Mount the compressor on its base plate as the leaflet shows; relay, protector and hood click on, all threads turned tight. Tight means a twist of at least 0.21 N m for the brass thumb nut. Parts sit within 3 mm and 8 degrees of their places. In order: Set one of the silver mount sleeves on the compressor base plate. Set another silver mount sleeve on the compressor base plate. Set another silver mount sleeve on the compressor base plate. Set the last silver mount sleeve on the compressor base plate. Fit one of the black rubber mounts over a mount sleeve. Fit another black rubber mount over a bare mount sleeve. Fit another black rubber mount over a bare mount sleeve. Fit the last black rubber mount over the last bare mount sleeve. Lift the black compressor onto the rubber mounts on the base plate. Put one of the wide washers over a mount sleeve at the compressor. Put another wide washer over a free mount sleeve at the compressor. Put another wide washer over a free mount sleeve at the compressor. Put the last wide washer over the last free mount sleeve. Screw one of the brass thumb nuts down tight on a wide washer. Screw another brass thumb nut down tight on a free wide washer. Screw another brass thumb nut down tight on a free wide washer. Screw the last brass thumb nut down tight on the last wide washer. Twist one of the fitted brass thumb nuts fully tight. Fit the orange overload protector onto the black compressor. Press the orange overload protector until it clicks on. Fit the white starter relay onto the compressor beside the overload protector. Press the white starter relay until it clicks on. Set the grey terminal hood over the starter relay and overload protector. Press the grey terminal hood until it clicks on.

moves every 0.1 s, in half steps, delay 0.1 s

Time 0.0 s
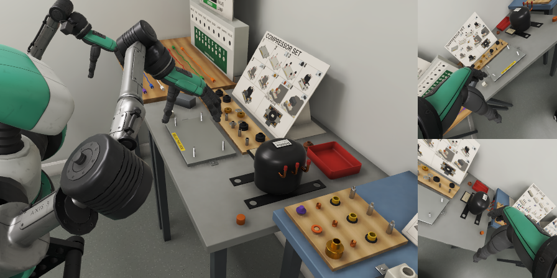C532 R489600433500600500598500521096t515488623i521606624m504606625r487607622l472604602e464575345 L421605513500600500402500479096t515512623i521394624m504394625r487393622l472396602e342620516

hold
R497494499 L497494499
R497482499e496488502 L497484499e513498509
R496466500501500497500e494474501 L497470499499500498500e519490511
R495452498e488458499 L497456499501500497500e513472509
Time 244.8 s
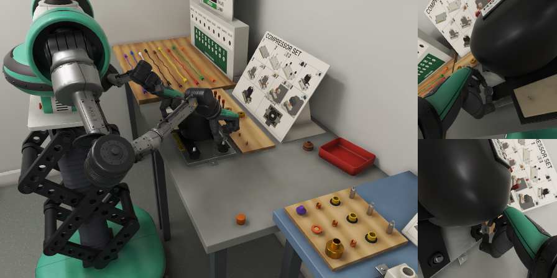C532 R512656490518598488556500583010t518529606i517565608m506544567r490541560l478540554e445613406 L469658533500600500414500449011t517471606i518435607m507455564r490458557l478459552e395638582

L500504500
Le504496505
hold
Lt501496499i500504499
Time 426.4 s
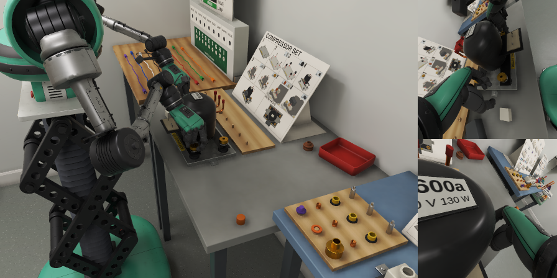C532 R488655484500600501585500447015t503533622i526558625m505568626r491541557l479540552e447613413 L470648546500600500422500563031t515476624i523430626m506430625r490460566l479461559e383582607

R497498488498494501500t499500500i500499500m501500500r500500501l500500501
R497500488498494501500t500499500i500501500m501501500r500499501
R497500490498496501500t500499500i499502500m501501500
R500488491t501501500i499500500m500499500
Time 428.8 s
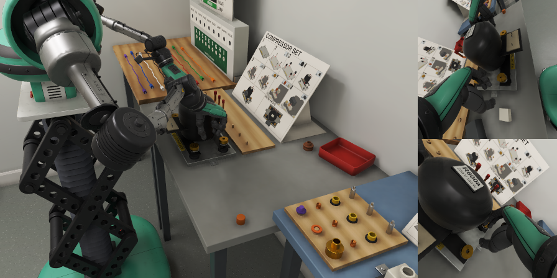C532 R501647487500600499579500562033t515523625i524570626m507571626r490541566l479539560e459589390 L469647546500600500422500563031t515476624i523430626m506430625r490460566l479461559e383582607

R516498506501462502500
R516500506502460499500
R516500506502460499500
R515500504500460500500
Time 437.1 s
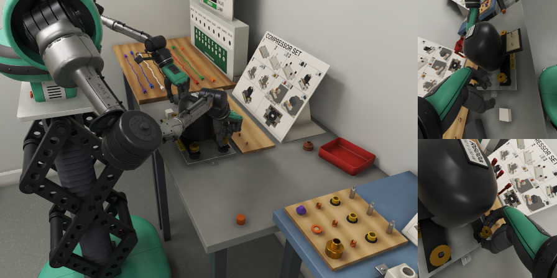C532 R512655491500600499542501591031t512523624i525569625m507570625r491540562l479540556e461594397 L469647546500600500422500563031t515476624i523430626m506430625r490460566l479461559e383582607

R501498502503430501500t502505500i499496500m499495500
R499498503503460501500
Rm500495500
R499500498500496500500t501498500i500496500m500495500
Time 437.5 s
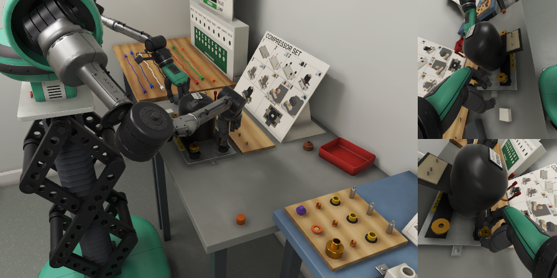C532 R512655491500600500502500600025t514526624i523566625m506566625r490540566l479539560e467591400 L470648546500600500422500563031t515476624i523430626m506430625r490460566l479461559e383582607

Rm500495500
Rt501502500i500500499m500499499
R499500498498528501500t502516497i499494498m500493497r500501498l500501498
R499500498498564501500t503528491i498489496m499488494r500500497l501500497e475506476
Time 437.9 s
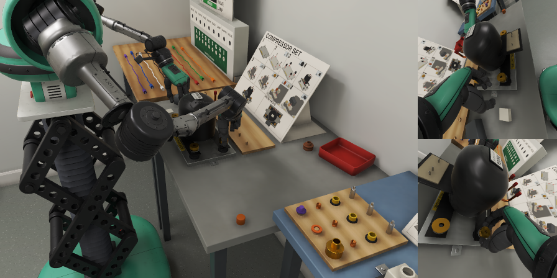C532 R512655491500600500502500600024t515525624i524565625m506564625r490540566l478539560e467591400 L469648546500600500422500563031t515476624i523430626m506430625r490460566l479461559e383582607

R497498499500588500500t504533488i498485495m499484493l501500497e455530480
R500498500502598499500m499484492r500500497l501501497
R504498498499602498500t510531488i498486495m499481491r500500497l501501497
R507498497499602498500m499479490
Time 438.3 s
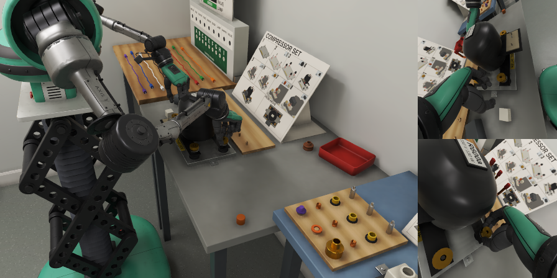C532 R511655492499600500559500580019t509529623i524561624m506566626r490540562l479540556e459596397 L469647546500600500422500563031t515476624i523430626m506430625r490460566l479461559e383582607

R507496497499578498500t513529489i497488496r500501497l500500498
R509496496499540498500t516529489m500479490l500500498
Rt518529488i496487495r500501497l500500498
Rt517530488m500483492l500501498
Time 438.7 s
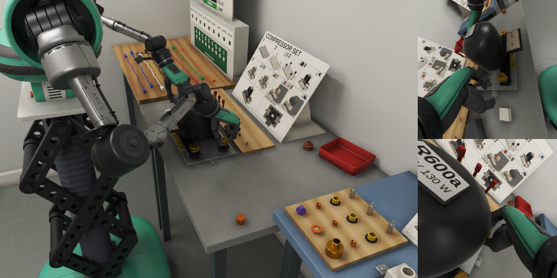C532 R512655491500600500588500548017t507529623i525562624m505562625r490541559l479540553e453604402 L470647546500600500422500563031t515476624i523430626m506430625r490460566l479461559e383582607

Rt515530488m500486494
R497498504500498500500t506514496i498492497m500496498
R498498505500492500500t498500500i500498500m499502501r500500501l500499501
R497498504500490500500t498499500i500499500m500503501
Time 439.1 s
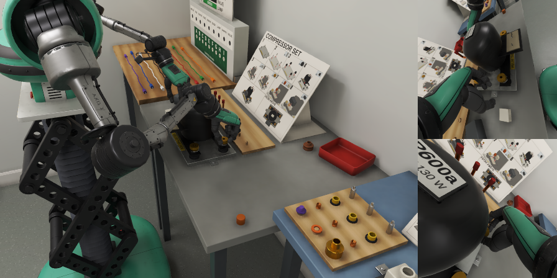C532 R512655491500600500587500549017t510529623i525564625m505559624r490541557l478541552e453604402 L470647546500600500423500563031t515476624i523430626m506430625r490460566l479461559e383582607

R497498504t499498500i500501500m500504501
R497500504500476500500t500498499m500504500
R497502504500442500500t500497500i500502500m500504500
R498500501500418500500t503496500i499504500m501505500r500500502l501500502
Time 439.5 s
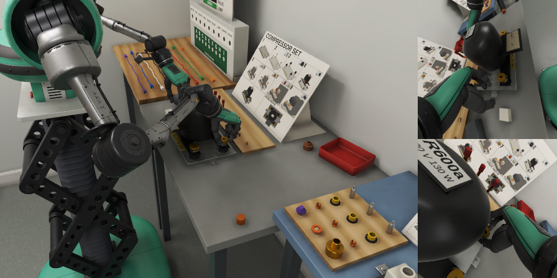C532 R512655491500600500579500561024t508526623i525565625m504564625r490541558l478540553e454603401 L469647546500600500422500563031t515476624i523430626m506430625r490460566l479461559e383582607

R499500498501410502500t505497501r500498503
R501500497501408502500t505499501i499503500m501503501r500499506l501499505
R502500499501410502500t504501501i499501501m501501501e535478518
R501498502503428501500t502506500i499496500m501496500r500501505l500499504
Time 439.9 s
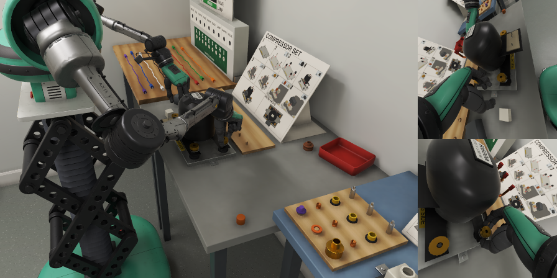C532 R512655491500600499528501596031t513523624i524569625m505569625r490540563l479539557e462593397 L469647546500600500422500563031t515476624i523430626m506430625r490460566l479461559e383582607

R499496503503458501500i500495500m501495500l500500502
R499500498500482500500t501501500i500494500m500495500
Ri500495500m500495500
Rt501507499i499497499m500497499r500500499
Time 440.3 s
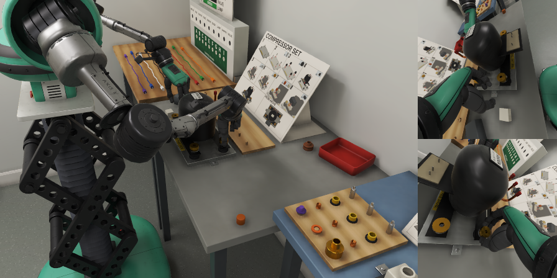C532 R512655491500600500501500600024t515525625i524565626m506565626r490540566l479539559e466592401 L469648546500600500422500563031t515476624i523430626m506430625r490460566l479461559e383582606

Rt502521494i499492497m500492496r500500497l500501498
R499500498500524500500t503533488i498486495m499487493l501500497
R499500498500560500500t504534486i498484494m499485493r500500497l501500497
R500498500500586500500i497483494m499484493r500500497l501501498
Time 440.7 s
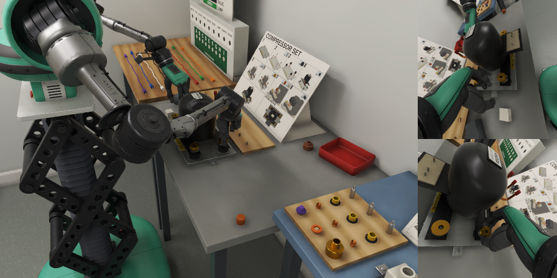C532 R512655491500600500512500599020t512528624i524563625m506564625r490540564l479539557e465592400 L470648546500600500422500563031t515476624i523430626m506430625r490460566l479461559e383582606

R500498500500594500500r500500497l501500498
R503498501500598500500t513532488i497485495m499482492r500500497l500500498
R506498499499600498500t516532487i497487495m498480491r500500497l500500498
R511496495499586498500
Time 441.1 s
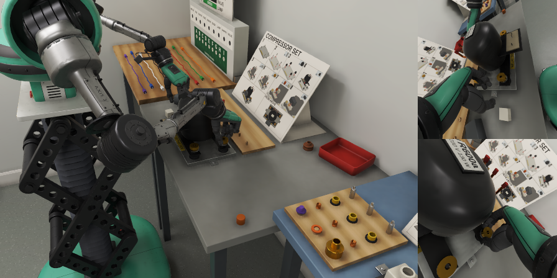C532 R511655492499600500570501572018t507529623i524559624m508567626r491540560l479540554e458596398 L469647546500600500422500563031t515476624i523430626m506430625r490460566l479461559e382582606

R510496493499550498500t516533487i497491496m498478490r500501497l500501498
Rt519532487l500501498
hold
Rt522533486r499501499l500501499
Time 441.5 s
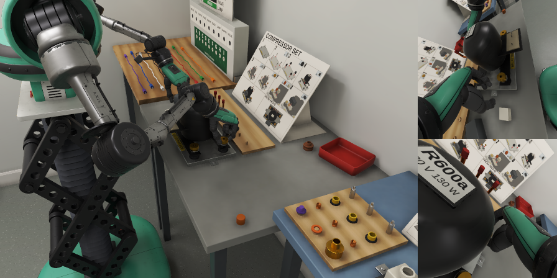C532 R511655492499600501587500549017t504530623i525558624m506566626r491541557l479541552e454603402 L469647546500600500422500563031t515476624i523430626m506430625r490460566l479461559e382582607

Rt513519495i498495498m499487495r500501500
Rt501502500i500499500m500499500r500500501l500500501
Rt500499500i500501500m500501500r500499501l500499501
Rt500498500i499502500m500501500
Rt500499500i499501500m500502500
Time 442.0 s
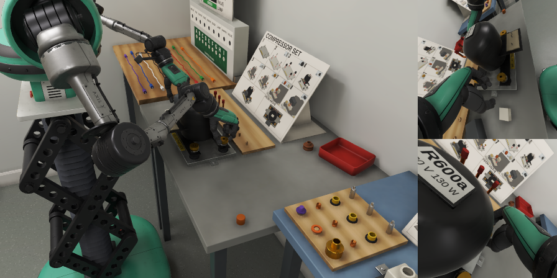C532 R511655492500600501588500548021t504528623i526561625m506567626r490541558l478541552e454603402 L469647546500600500422500563031t515476624i523430626m506430625r490460566l479461559e383582606

Rt500498500i499501500m500503500
Rt504495501i499505500m500504500r500500502l501500502
Rt507496501i499507500m500501500r500498503l501498503
Rt508498501i499507500m500500499r500500505l501499505
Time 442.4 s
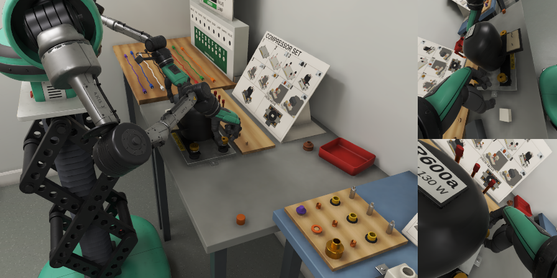C532 R512655491500600500588500548026t505526623i525564625m506570626r490541558l478540553e454603402 L470647546500600500422500563031t515476624i523430626m506430625r490460566l479461559e383582606

Rt506500500i499503500r500500504l500499504
Rt504500500r500500502
Rr500500502l500500502
Rr500500502
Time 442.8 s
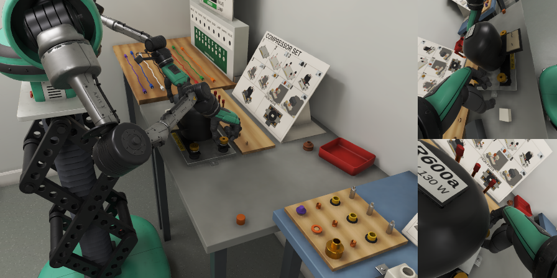C532 R512655491500600500588500548031t514524624i523570625m506570625r490540564l478539558e454603402 L469647546500600500422500563031t515476624i523430626m506430625r490460566l479461559e383582606

Rt501500500
Rr500500502
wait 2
R500478496t500495500i500505500m500505500
R500460487499496498500
R502464468498484496500
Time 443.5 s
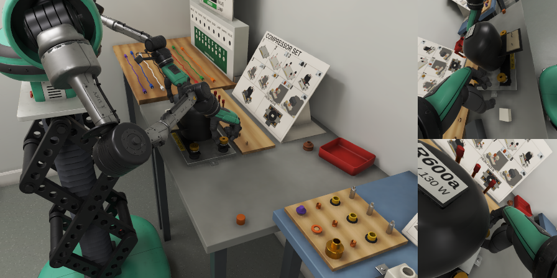C532 R512653491500600500588500548033t515523624i523571625m506571625r490540566l479539559e454603402 L469647546500600500422500563031t515476624i523430626m506430625r490460566l479461559e383582606

R504484452497472495500
R506496437497464493500
R505502431497462490500
R504506429497462490500
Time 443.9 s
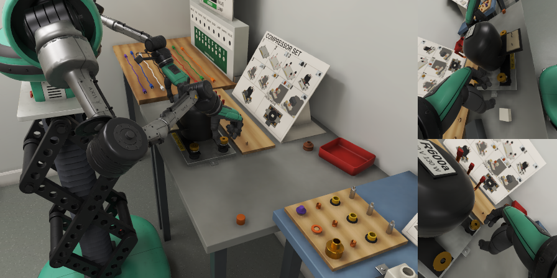C532 R513649482504600498579498562041t515519624i523575625m506575625r490540566l479539559e454594391 L469647546500600500422500563031t515476624i523430626m506430625r490460566l479461559e383582606

R504508429496462491500
R506508429497462493500
R504508429497462493500
R504506429498462492500
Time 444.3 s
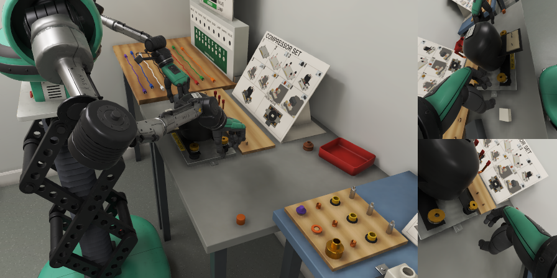C532 R514650467511599498558495581041t515519624i523575625m506575625r490540566l479539559e453578379 L469647546500600500422500563031t515476624i523430626m506430625r490460566l479461559e383582606

R506506429497462490500
R506506429497464490500
R505506431497464493500
R506506433497464493500
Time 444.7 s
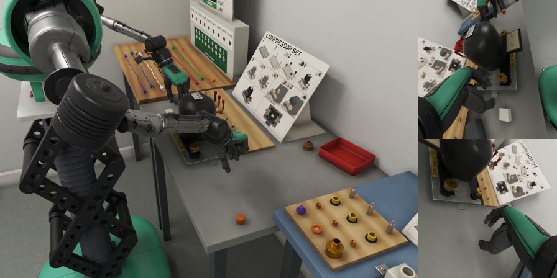C532 R516651452519598500535493594041t515519624i523575625m506575625r490540566l479539559e452564374 L469647546500600500422500563031t515476624i523430626m506430625r490460566l479461559e383582606

R506506433498462492500
R505506431497462490500
R505506431497462490500
R507506430497462490500
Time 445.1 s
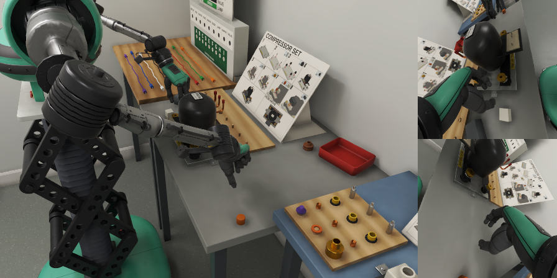C532 R517652438524597503509495599041t515519624i523575625m506575625r490540566l479539559e451558372 L469647546500600500422500563031t515476624i523430626m506430625r490460566l479461559e383582606

R507504430497462490500
R506504429497462490500
R506506429496462491500
R505506440497468493500
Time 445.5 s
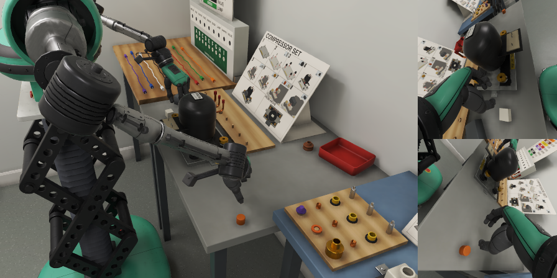C532 R519653423530595509482497598041t515519624i523575625m506575625r490540566l479539559e451557372 L469647546500600500422500563031t515476624i523430626m506430625r490460566l479461559e383582606

R504504454497476495500
R503502474498486496500
hold
hold
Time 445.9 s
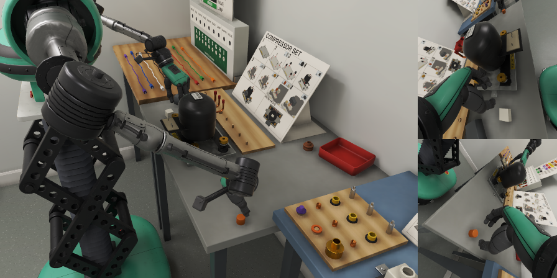C532 R520654413532594513465499594041t515519624i523575625m506575625r490540566l479539559e451559372 L469647546500600500422500563031t515476624i523430626m506430625r490460566l479461559e383582606

R500500500
hold
hold
hold
R499520498
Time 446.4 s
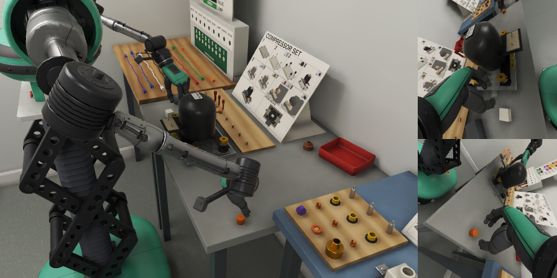C532 R520654413532594512464500593041t515519624i523575625m506575625r490540566l479539559e451559372 L469647546500600500422500563031t515476624i523430626m506430625r490460566l479461559e383582606

R500538496
R500548496
R501542497t500503500i500498500m500498500
R500530500t500505500i500496500m500495500
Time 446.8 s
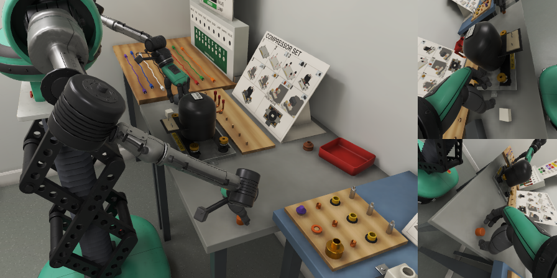C532 R520662412532594512464500593041t515519624i523575625m506575625r490540566l479539559e451565373 L469647546500600500422500563031t515476624i523430626m506430625r490460566l479461559e383582606

R500514500
R500504500t500504500i500496500m500495500
Rt500503500i500496500m500495500
Rt500503500
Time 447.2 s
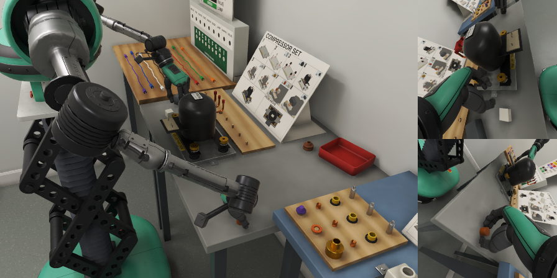C532 R520665412532594512464500593031t515524624i523571625m506569625r490540566l479539559e451569375 L469647546500600500422500563031t515476624i523430626m506430625r490460566l479461559e383582606

Rt500503500i500496500m500495500
Rt500503500i500496500m500495500
Rt500503500m500495500
Rt500504500i500496500m500495500
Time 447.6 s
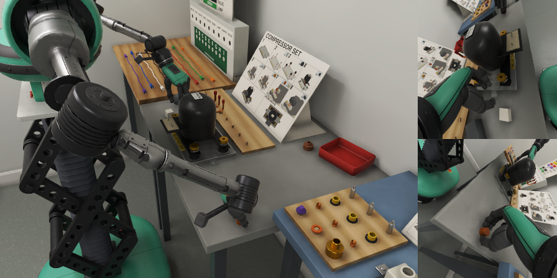C532 R520665413532594512464500593022t515527624i523566625m506563625r490540566l479539559e451569375 L469647546500600500422500563031t515476624i523430626m506430625r490460566l479461559e383582606

Rt500504500i500496500m500495500
R500494500t500499500m501500500
R500488500i500496500m500501499
R500478500i500496500
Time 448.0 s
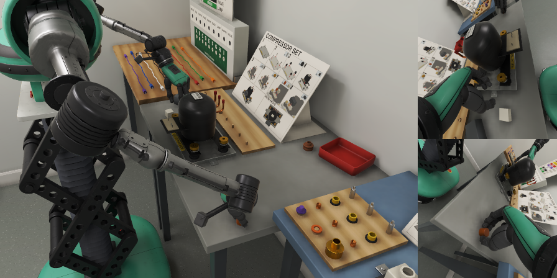C532 R520664413532594512464500593019t515527624i523562625m507561625r490540566l479539559e451568374 L469647546500600500422500563031t515476624i523430626m506430625r490460566l479461559e383582606

R500468500t500502500i501500500m500499500
R500454500t501508498i500500499m500497499r500500499
R500446500t501511498i499498499m500495499r500500497l501500497
R500450500t501508498m500496499
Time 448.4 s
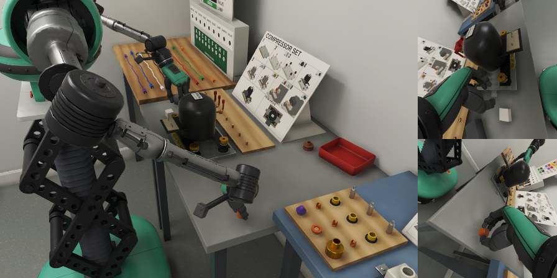C532 R520657412532594512465500593017t515529624i524562625m506561625r490540566l479539559e451563373 L469647546500600500422500563031t515476624i523430626m506430625r490460566l479461559e383582606

R500462500i499496499r500500497
R500478500t500509498i499495498m500495498r500500497l500500498
Rr500500497l500500498
Ri500495499m499495498r500500497l500501498
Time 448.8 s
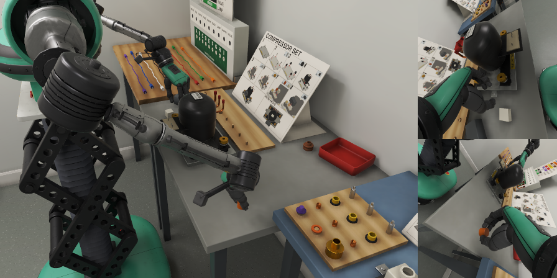C532 R520650413532594512464500593016t515529624i523561625m507560625r491540562l479539556e451555372 L469647546500600500422500563031t515476624i523430626m506430625r490460566l479461559e383582606

Rr500500497l501501498
L500498500
Rm500495498r500501498l500501498 L500490500
L500480500
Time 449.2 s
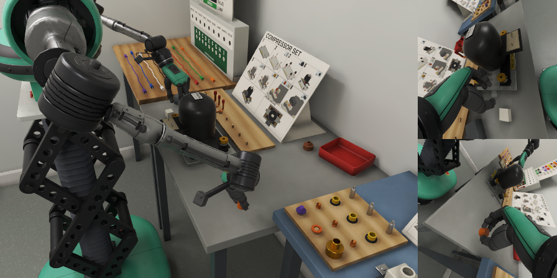C532 R520650412532594512464500593016t515529624i524561625m506560625r491540559l479540553e451556372 L469647546500600500422500563031t515476624i523430626m506430625r490460566l479461559e383582606

L500476500
Rr499501499l500501499 L500476500
L500484500
hold
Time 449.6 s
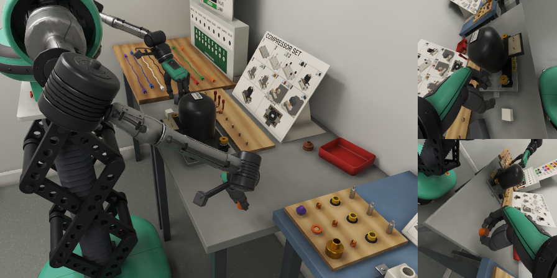C532 R520650412532594512464500593016t515529624i524561625m506560625r490541557l479541552e451556372 L469642546500600500422500563031t515476624i523430626m506430625r490460566l479461559e382580607

Rr500501499
hold
B499500500
B490500500
Ri499495498r500501499 B477501499
B466502499
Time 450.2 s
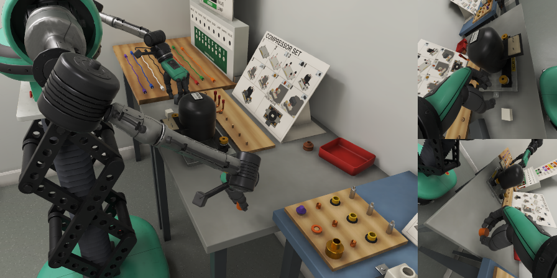C532 R519651412531594512464500593016t515529624i524561625m506560625r490542556l478542551e450556371 L468643545499600500422500563031t515476624i523430626m506430625r490460566l479461559e381580607

B466502499
B476501500
hold
Rt501511497
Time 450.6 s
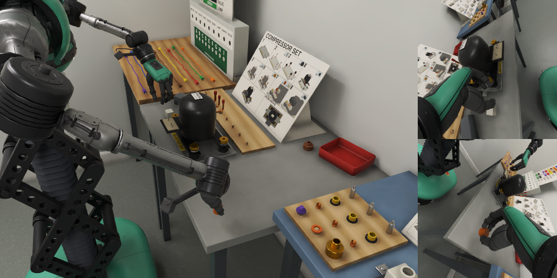C532 R504649407533594513465500594016t515529624i524560625m506560625r490543556l478542551e437556367 L454641540501600500423501563031t515476624i523430626m506430625r490460566l479461559e369580603

hold
Rm500495498
hold
hold
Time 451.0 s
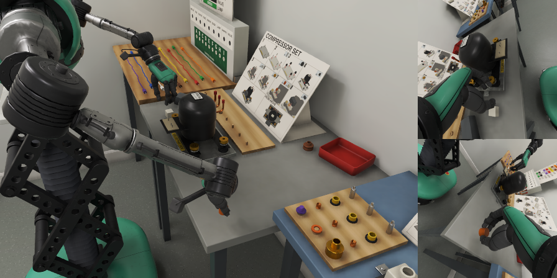C532 R508651408531594512465500594016t515529624i524561625m506560625r490543556l478542551e438556367 L458643542499600500423500563031t515476624i523430626m506430625r490460566l479461559e370580603

hold
hold
hold
hold
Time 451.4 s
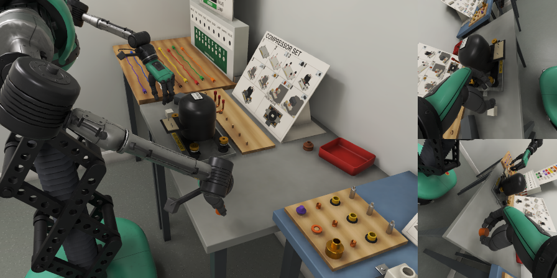C532 R506650408532594512465500594016t515529624i524561625m506560625r490543556l478542551e437556367 L456642541500600500423500563031t515476624i523430626m506430625r490460566l479461559e369580603

R488492521 L494498512
R478486546 L488498521500498500500
R467478574 L487498528
R461474594 L489500528500498500500
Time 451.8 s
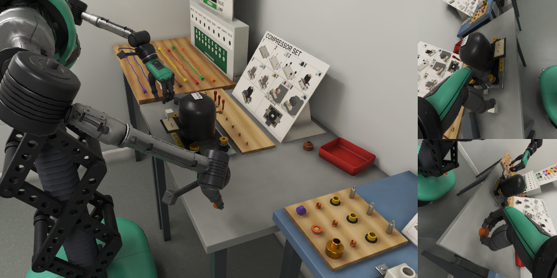C532 R504648414532594512465500594016t515529624i524561625m506560625r490543556l478542551e437553367 L455642544500600500422500563031t515476624i523430626m506430625r490460566l479461559e368578604

R456472603 L493500519
R454472604
R456472603
R456472603t501513496i498494498m500494497
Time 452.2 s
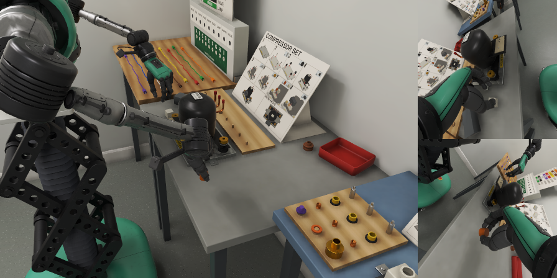C532 R495643435532594512465500594016t515529624i524561625m506560625r490543556l478542551e437549367 L454642547500600500422500562031t515476624i523430626m506430625r490460566l479461559e365576605

R456474603
R454478604500498500500
R455484606
R458486607t501511497m499495498
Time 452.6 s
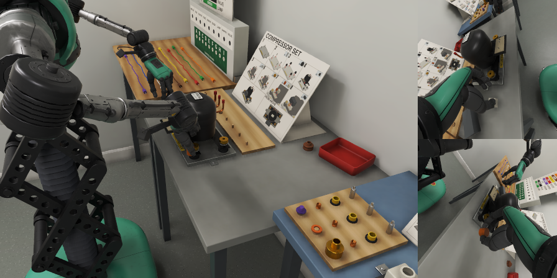C532 R486638457532594512463500593015t515530624i523561625m507560625r490543556l478542551e438556367 L454642547500600500422500562031t515476624i523430626m506430625r490460566l479461559e365576605

R457490605t501509498i500495499
R457494605
R455496606
R455496606t501512497
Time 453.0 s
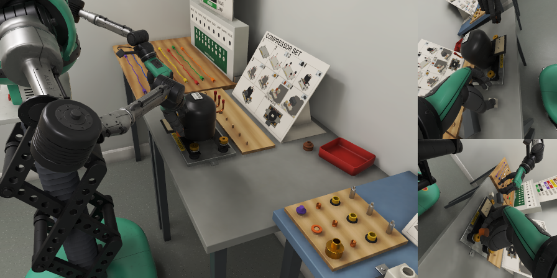C532 R475637482531594512463500593016t515529624i524561625m506559625r490543556l478542551e441582378 L454642547500600500422500562031t515476624i523430626m506430625r490460566l479461559e365576605

R457498605t501513497i499494498m500494498
R458498602501500497500t501514496i499493498
R464498586
R473498564
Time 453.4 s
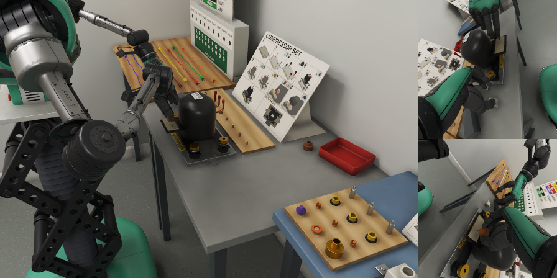C532 R467636503532594512463501593015t515530624i524561625m506560625r490543556l478542551e444598394 L454642547500600500422500562031t515476624i523430626m506430625r490460566l479461559e365576605

R485498534
hold
hold
hold
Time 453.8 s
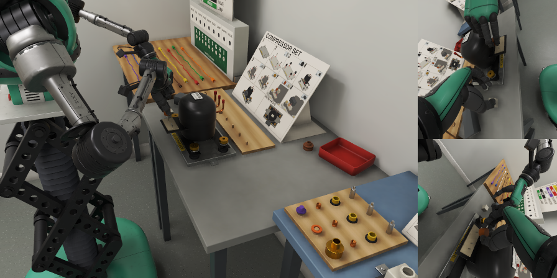C532 R465636507532594512463501593015t515530624i524561625m506560625r490543556l478542551e445601399 L454642547500600500422500562031t515476624i523430626m506430625r490460566l479461559e365576605

hold
hold
hold
R501514502503500501500
R502524504
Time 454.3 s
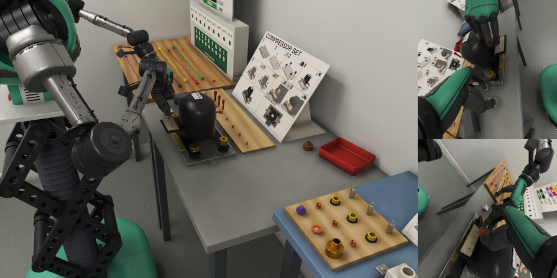C532 R465636507532594513463500593015t515530624i524561625m506560625r490543556l478542551e445601398 L454642547500600500422500562031t515476624i523430626m506430625r490460566l479461559e365576605

R502522504
R502512504
R502508504
R501508502
